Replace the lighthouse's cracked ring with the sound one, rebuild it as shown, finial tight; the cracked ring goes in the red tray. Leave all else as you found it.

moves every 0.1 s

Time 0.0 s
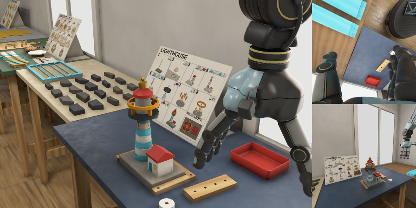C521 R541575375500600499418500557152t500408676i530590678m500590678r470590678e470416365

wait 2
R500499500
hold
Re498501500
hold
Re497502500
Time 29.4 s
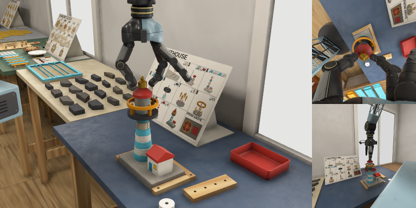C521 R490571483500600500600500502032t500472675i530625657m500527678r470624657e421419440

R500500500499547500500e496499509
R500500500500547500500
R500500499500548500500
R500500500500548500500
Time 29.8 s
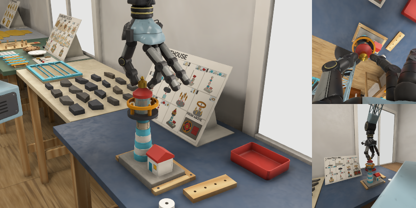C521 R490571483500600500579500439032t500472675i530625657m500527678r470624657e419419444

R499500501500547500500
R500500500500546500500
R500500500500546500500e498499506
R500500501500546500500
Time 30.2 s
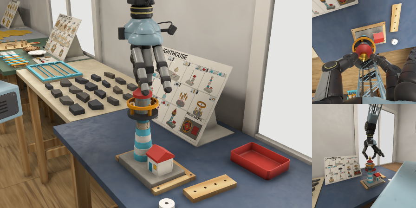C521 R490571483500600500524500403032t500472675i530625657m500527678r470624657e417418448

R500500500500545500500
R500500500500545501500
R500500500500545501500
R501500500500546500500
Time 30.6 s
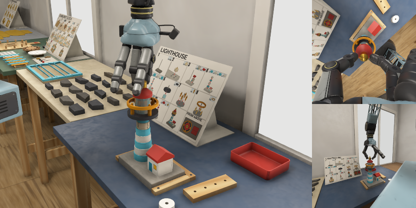C521 R490571483500600501461500408032t500472675i530625657m500527678r470624657e416418451

R500500500499540500500t500502500m500498500
R500499501499531500500t500504500m500496500
R500500500500519500500
R500500500500508500500t500504501m500496501
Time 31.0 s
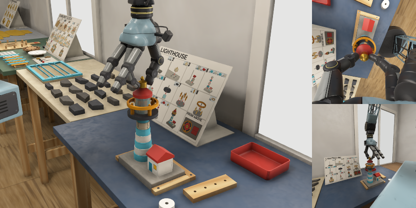C521 R490571483500600500428500430025t500475675i530625657m500523678r470624657e415418454

R500500499500502500500t500504501m500496501
Rt500499500m500495500
R500500500t500501499m500498499
Rt500509497i500498502m500487495r500497503
Rt500517494i500495505m500476490r500494505
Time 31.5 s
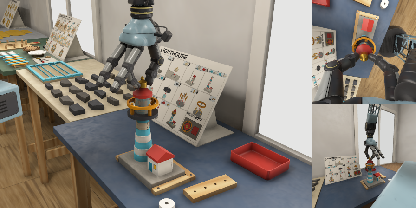C521 R490571483500600500428500430021t500476676i530624657m500521678r470624657e415418454

Rt500521491i500491508m500469485r500493506
R500500500i500492507r500492506e502500496
Rt500520492i500492506m500469486r500492506e501500496
Ri500492505r500492506
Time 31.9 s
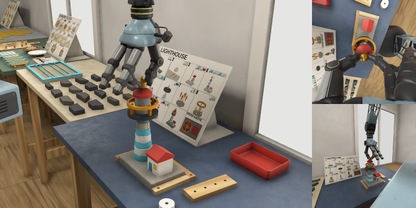C521 R490571483500600500428500430018t500478675i530614666m500520677r470615665e416418453

Ri500495504r500492505
R500500500500497500500r500492505
R500500500500482500500i500502499r500492505
R500499500500465500500r500492505
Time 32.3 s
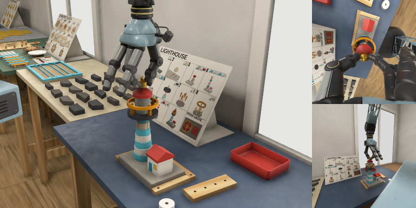C521 R490571483500600500435499424018t500478675i530608670m500520677r470605671e416418453

R500499500501455499500r500492504
R500499500501453499500
R500499500500454500500
R500500500500454500500r500497501
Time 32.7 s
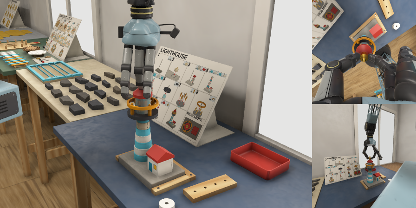C521 R490571483500600500494500400018t500478675i530607671m500520677r470597675e417418451

R500499500501454500500e503500489
R499499499501454500500
R500500499500454500500
R500499500500453500500
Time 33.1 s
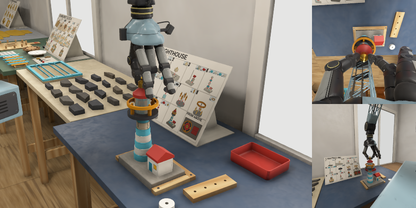C521 R490571483500600500556500417018t500478675i530607671m500519677r470595676e418419447

R500499500501453500500e504501488
R500499499501453500500
R500499499501452500500
R500499499500452500500
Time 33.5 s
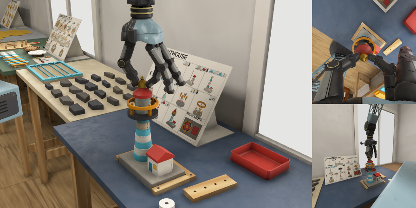C521 R490571484500600500596500471018t500478675i530607671m500519678r470595676e420419443

R500499499500452500500
R500499499500452500500e506502487
R500499499500452500500
R500499499500452500500
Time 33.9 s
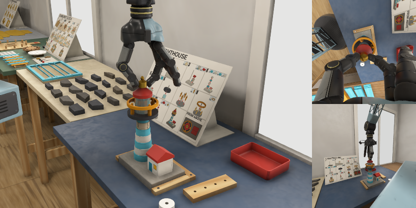C521 R490571484500600500593500538018t500478675i530607671m500519678r470595676e422420438

R500499499500452500500
R500499499500451500500e507504484
R500499499500451500500
R501499499500450500500
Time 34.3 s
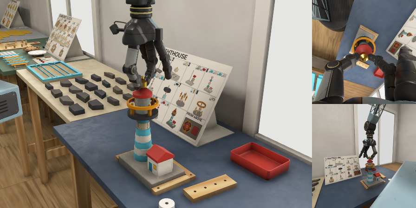C521 R489571483500600500547500588018t500478675i530607671m500520678r470595676e424421433

R501499500500450500500
R501499500500450500500e510507479
R501499500500449500500
R501499500500448500500
